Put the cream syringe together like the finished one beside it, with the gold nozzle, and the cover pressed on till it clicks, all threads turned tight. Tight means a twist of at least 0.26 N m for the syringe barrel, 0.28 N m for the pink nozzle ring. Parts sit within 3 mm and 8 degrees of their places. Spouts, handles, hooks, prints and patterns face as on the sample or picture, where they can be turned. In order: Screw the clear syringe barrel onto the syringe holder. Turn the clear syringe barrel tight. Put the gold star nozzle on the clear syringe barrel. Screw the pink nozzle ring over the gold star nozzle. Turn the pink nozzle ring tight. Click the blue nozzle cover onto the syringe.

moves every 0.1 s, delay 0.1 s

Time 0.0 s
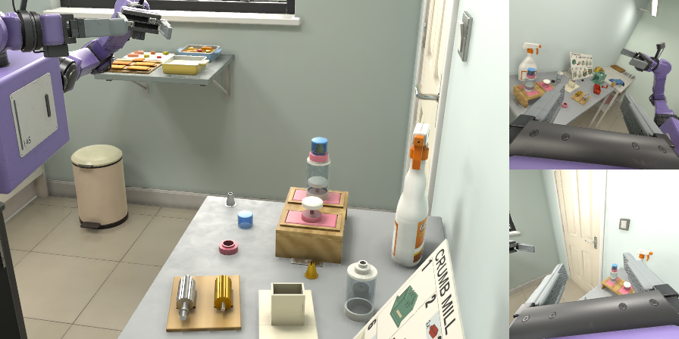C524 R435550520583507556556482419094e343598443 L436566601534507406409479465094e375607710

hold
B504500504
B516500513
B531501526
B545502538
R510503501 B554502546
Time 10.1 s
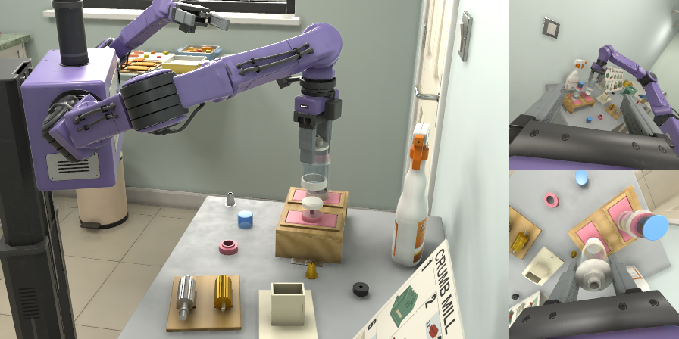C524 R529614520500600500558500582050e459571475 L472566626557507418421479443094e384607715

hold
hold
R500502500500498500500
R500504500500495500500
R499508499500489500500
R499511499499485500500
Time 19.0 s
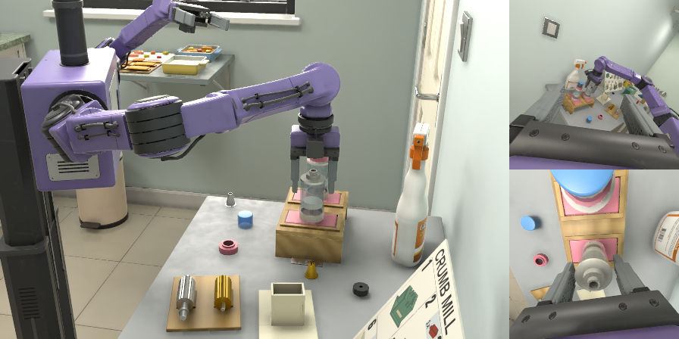C524 R529633520500600500600500502062e460580472 L472566626557507418421479443094e384607715

R500500500500424500500
R500500499500424500500
R500500500500431500500
R500500499500442500500
R500499500500458500500
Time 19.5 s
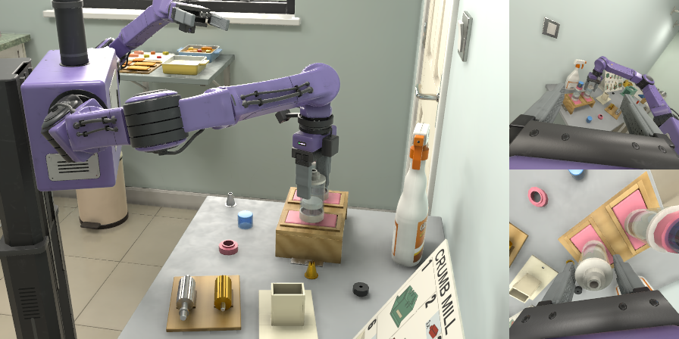C524 R529633520500600500552500585062e460578472 L472566626557507418421479443094e384607715

hold
R500500500499489500500
hold
hold
hold
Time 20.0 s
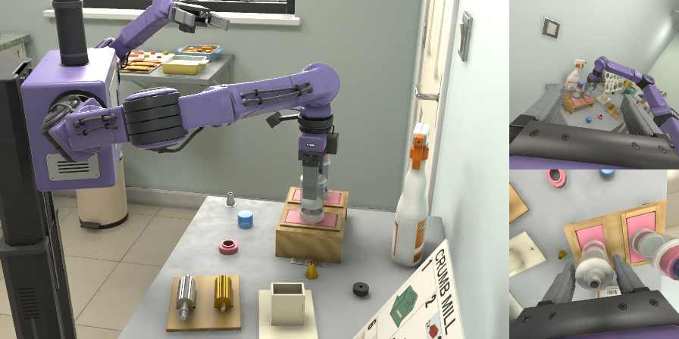C524 R529633520500600500526500597062e459577472 L472566626557507418421479443094e384607715

R500500500500500500486
hold
hold
R500500500500500500497
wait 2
R500500500501511500508
R500500500501523500500
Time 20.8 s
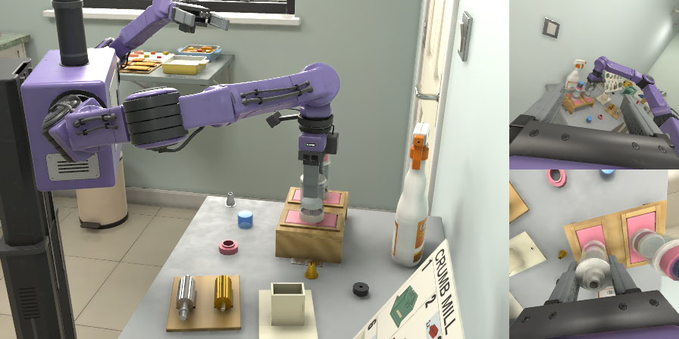C524 R529633520500600499526501597050e460577473 L472566626557507418421479443094e384607715

R500500500501541500500e501506498
R500501500500555500500
R500501500500565500500
R499501500500567500500
R499500500501556499500
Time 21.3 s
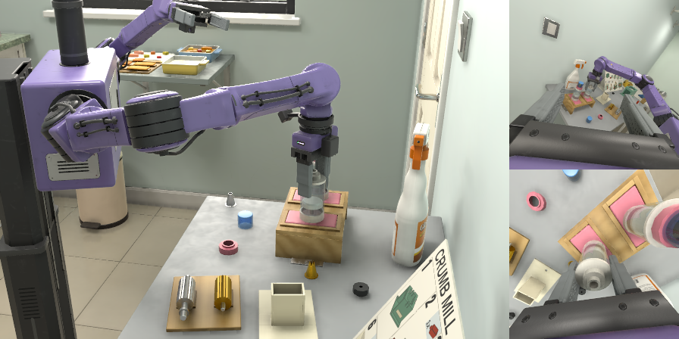C524 R529633519500600499571501570050e460578472 L472566626557507418421479443094e384607715

R500500500501543499500
R500500500500492500500 B500500500
hold
hold
hold
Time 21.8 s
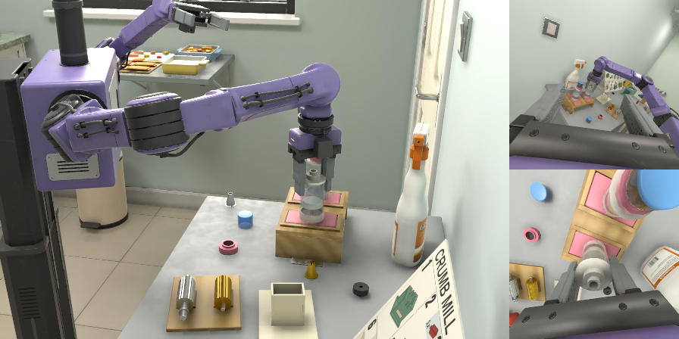C524 R529633519499600500591501541050e460579472 L472566626557507418421479443094e384607715

R500500500500497500500
R500500500500501500500
R500500500500511500500
R500501500500525500500
R500501500500543500500
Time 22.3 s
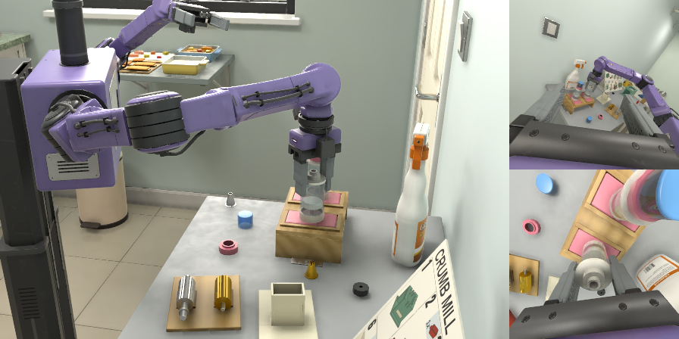C524 R529633519499600499589501546050e460579472 L472566626557507418421479443094e384607715

R500501500500554500500
R500501500500551500500
R500501500500541500500
R500500500500485500500
hold
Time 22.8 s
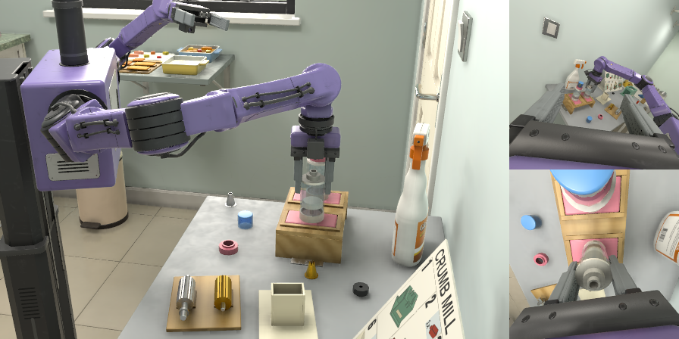C524 R529633519499600500599501487050e460580472 L472566626557507418421479443094e384607715

hold
hold
hold
hold
R500501500500506500500
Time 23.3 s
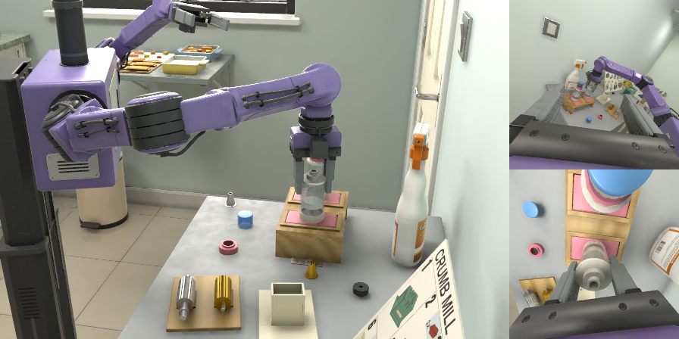C524 R529633519499600499599501511050e460579472 L472566626557507418421479443094e384607715

R500501500500513500500
R500501500500518500500
R500501500500519500500
R500501500500518500500
R500501500500516500500
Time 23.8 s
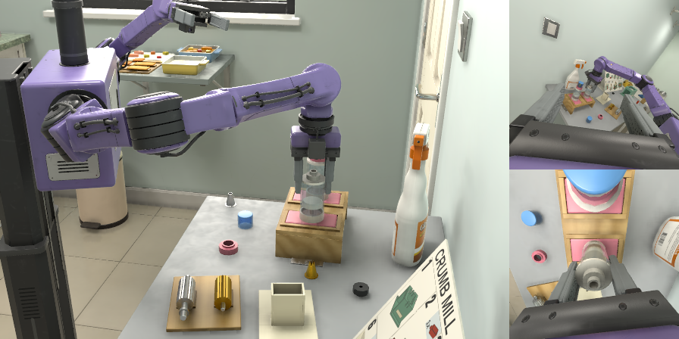C524 R529633519499600500600501496050e460579472 L472566626557507418421479443094e384607715

R500501500500514500500
R500501500500513500500
R500501500500513500500
R500501500500513500500
R500501500500513500500
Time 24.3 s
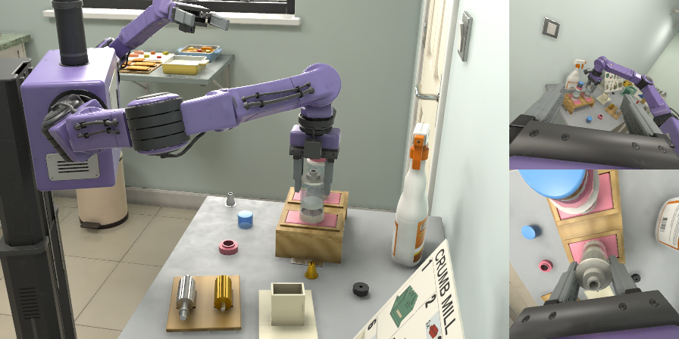C524 R529633519499600500597501476050e460579472 L472566626557507418421479443094e384607715

R500501500500513500500
R500501500500513500500
R500501499500512500500
R500501499500509500500
hold
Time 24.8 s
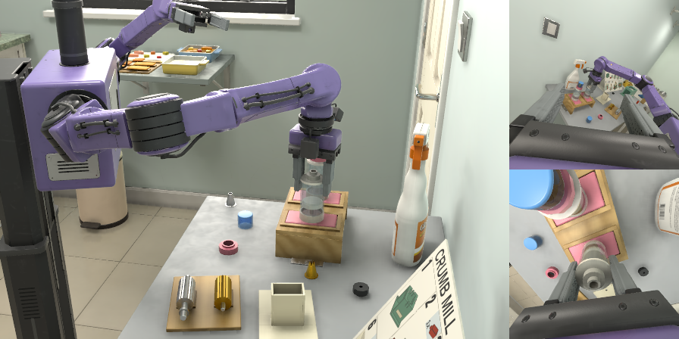C524 R529633520499600500591501460050e460580472 L472566626557507418421479443094e384607715

hold
hold
hold
R500501500500511500500
R500501500500522500500
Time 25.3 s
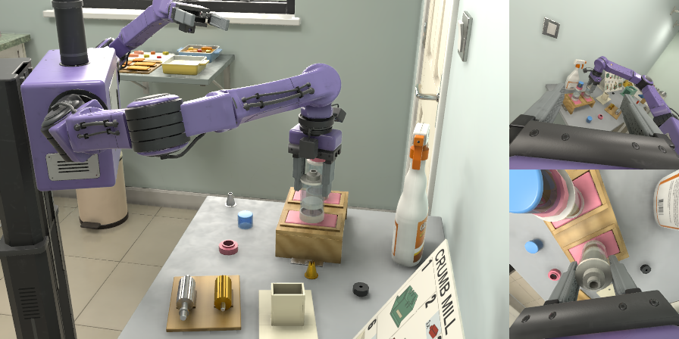C524 R529633519499600500590501455050e460580472 L472566626557507418421479443094e384607715

R500501500500539500500
R500501500500552500500
R500501500500562500500e500508497
R500501500500566500500
R500501500500567499500
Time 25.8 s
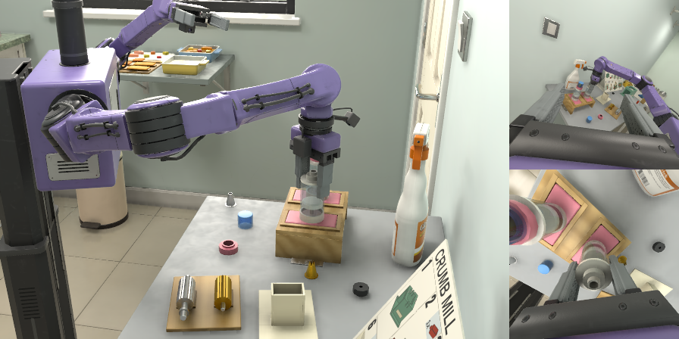C524 R529633519499600501556501417050e460581472 L472566626557507418421479443094e384607715

R500501500500565499500
R500501500500554499500
R500501500500541500500
R500501500500530500500
R500501500500525500500
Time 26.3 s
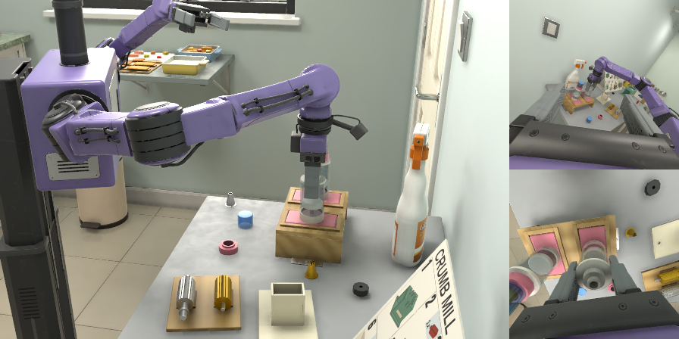C524 R529633520500600501480501402050e460583471 L472566626557507418421479443094e384607715

R500501500500523500500
R500501500500525499500
R500501500500536499500
R500501500500548499500
R500501500500551500500
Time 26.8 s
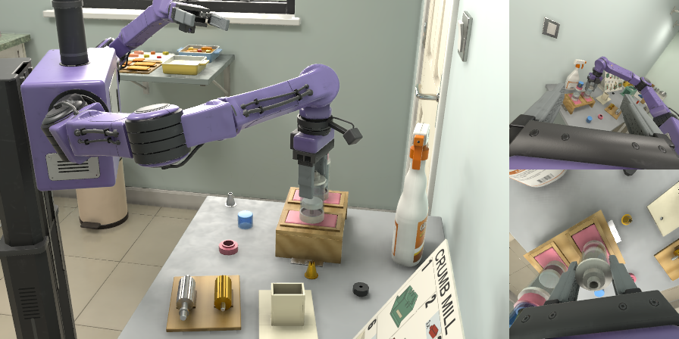C524 R529633520500600501446501416050e460584471 L472566626557507418421479443094e384607715

R500501500500548500500
R500501500500543500500
R500501500500540500500
R500501500500539500500
R500501500500539500500e502507500
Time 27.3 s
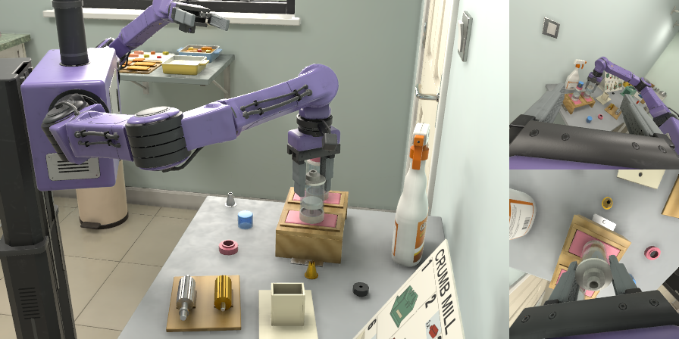C524 R529633520501600501406501465050e460585470 L472566626557507418421479443094e384607715

R500501500500539500500
R500501500500539500500
R500501500500539500500
R500501500500538500500
R500501500500538500500
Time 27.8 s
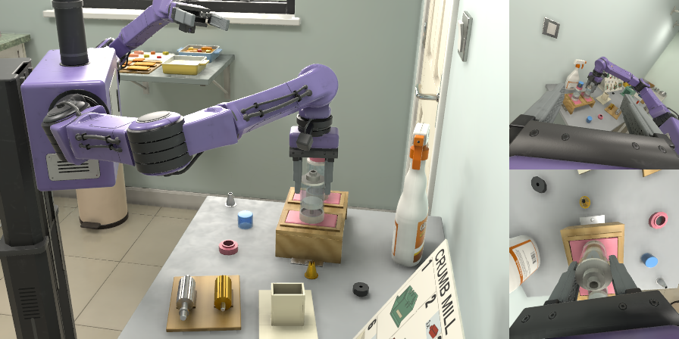C524 R529633520501600500401501517050e461587470 L472566626557507418421479443094e384607715

R500501500500539500500
R500501500500539500500
R500501500500537500500
R500501500500527500500
hold
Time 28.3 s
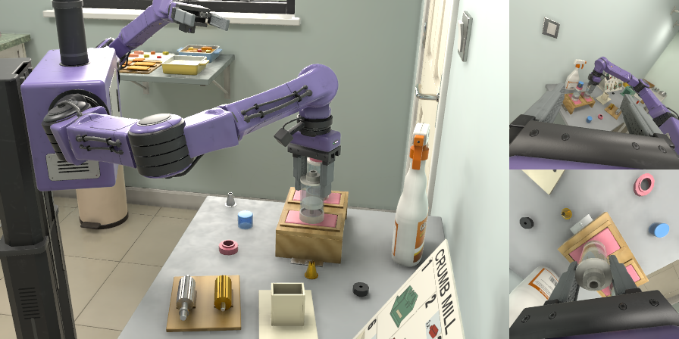C524 R529633520501600500423501564050e461588470 L472566626557507418421479443094e384607715

hold
hold
hold
hold
R500501500500500500513
hold
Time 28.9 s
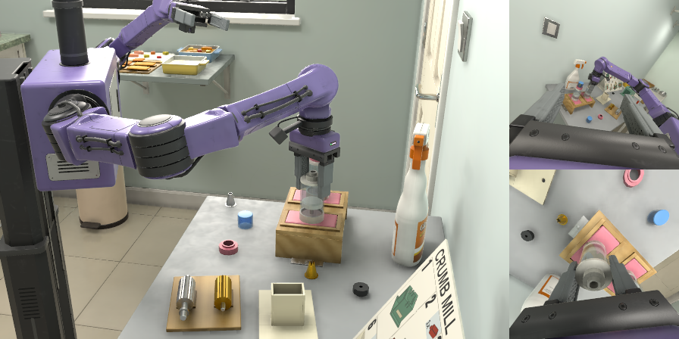C524 R529633520501600500433501574050e461588470 L472566626557507418421479443094e384607715

hold
hold
R500500500500494500500
R500499500500484500500
R499499501500468500500
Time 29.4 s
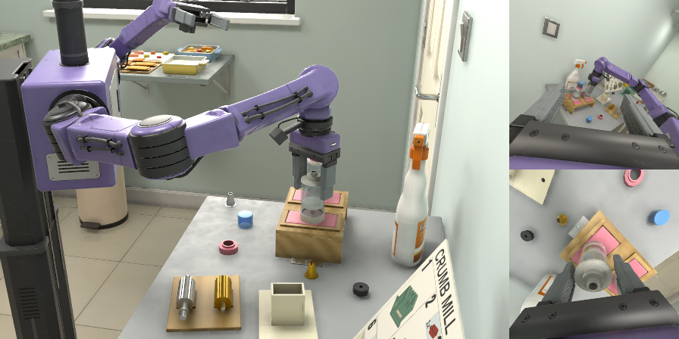C524 R529634520501600500432501573063e461589470 L472566626557507418421479443094e384607715

R500499500500451500500
R500499500499439500500
R500499500499432501500
R500500500499429501500
R500500500500428501500
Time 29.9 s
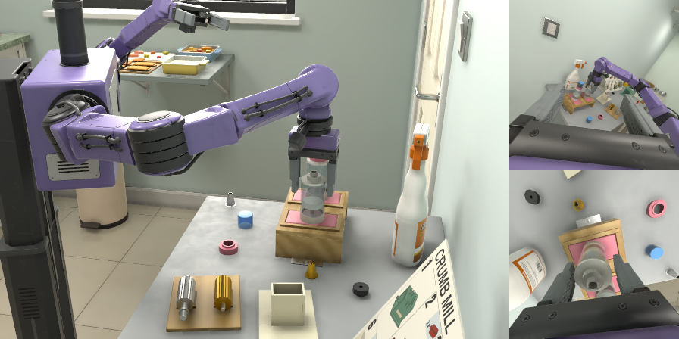C524 R529633520501600500402501519063e461587470 L472566626557507418421479443094e384607715

R500500499500428500500
R499499499500428500500
R499500499500428500500e499497500
R499499500500428500500
R500500500500428500500
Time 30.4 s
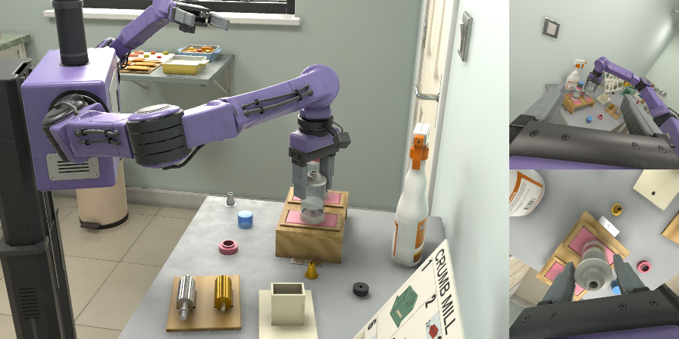C524 R529633520500600500429500429063e461584471 L472566626557507418421479443094e384607715

R500500500500428500500
R500500500499428500500
R500500500500428500500
R500500500500434500500
R500499500500444500500
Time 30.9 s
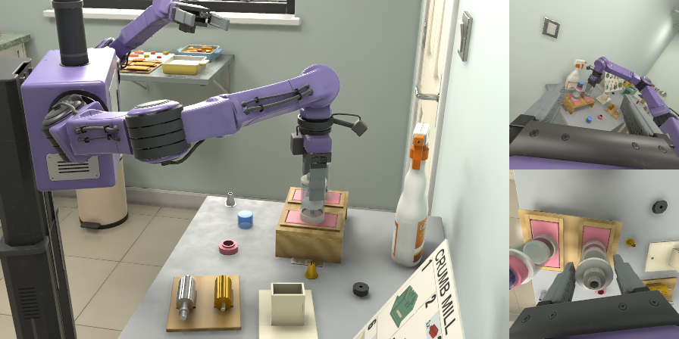C524 R529633520500600500520500402063e460582471 L472566626557507418421479443094e384607715

R500500500500460500500
R500499500500477500500
R500500500500490500485
hold
R500500500500499500500
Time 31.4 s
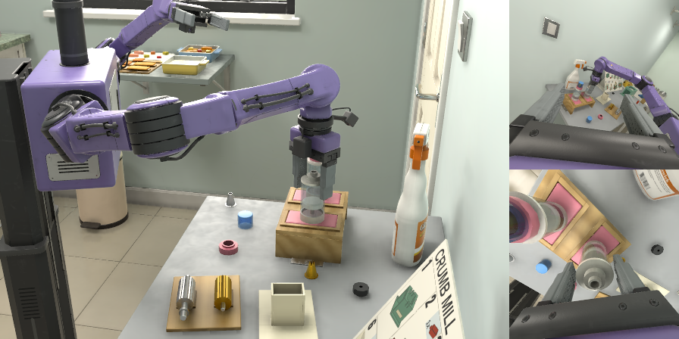C524 R529633520500600500567500426051e460581472 L472566626557507418421479443094e384607715

hold
hold
hold
R500501500500513500500
R500501500500525500500
R500501500500536500500
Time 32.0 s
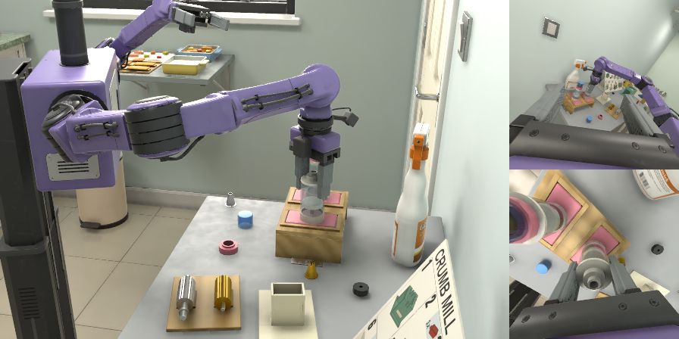C524 R529633520500600500563500422049e460581472 L472566626557507418421479443094e384607715

R500500500500498500500
hold
hold
hold
hold
